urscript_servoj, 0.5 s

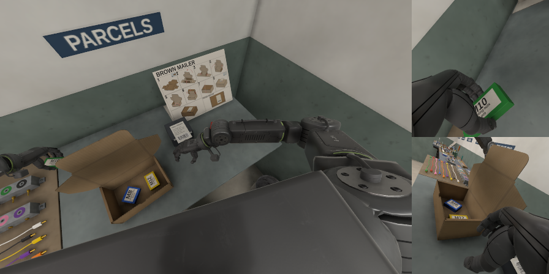R joints 47 45 -80 121 66 -37 3, 346 7 132, -17 28 -94, 37 91 20, 46, tips 13 10 105, 18 68 105, 3 68 105, -10 69 102, -23 70 91. L joints 50 83 -74 82 108 -31 -30, 483 514 131, 0 1 -100, -97 26 0, 36, tips 13 -12 105, 17 -61 105, 4 -61 106, -10 -62 102, -23 -56 92. Torso joints 857. Base. Head -16 58. Camera 120 -16 662, 50 -14 -85, -27 -96 0
servoj([0.8141, 0.7900, -1.3901, 2.1098, 1.1559, -0.6481, 0.0504]) # right
rq_move(110) # right
set_thumb([0.013, 0.010, 0.105]) # right
set_index([0.018, 0.068, 0.105]) # right
set_middle([0.003, 0.068, 0.105]) # right
set_ring([-0.010, 0.069, 0.102]) # right
set_little([-0.023, 0.070, 0.091]) # right
servoj([0.8641, 1.4452, -1.2880, 1.4225, 1.8803, -0.5387, -0.5318]) # left
rq_move(140) # left
set_thumb([0.013, -0.012, 0.105]) # left
set_index([0.017, -0.061, 0.105]) # left
set_middle([0.004, -0.061, 0.106]) # left
set_ring([-0.010, -0.062, 0.102]) # left
set_little([-0.023, -0.056, 0.092]) # left
set_torso([0.857])
set_base([0.000, 0.000, 0.0000])
set_head([-0.2731, 1.0198])

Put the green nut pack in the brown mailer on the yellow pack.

servoj([0.8151, 0.7901, -1.3898, 2.1089, 1.1572, -0.6483, 0.0497]) # right
rq_move(111) # right
set_thumb([0.013, 0.010, 0.104]) # right
set_little([-0.023, 0.071, 0.091]) # right
servoj([0.8121, 1.7975, -1.5014, 1.8310, 2.3308, -0.3908, -1.1056]) # left
rq_move(187) # left
set_thumb([0.014, -0.034, 0.100]) # left
set_index([0.017, -0.048, 0.102]) # left
set_middle([0.004, -0.052, 0.103]) # left
set_ring([-0.010, -0.061, 0.102]) # left
set_base([0.000, 0.000, 0.0001])
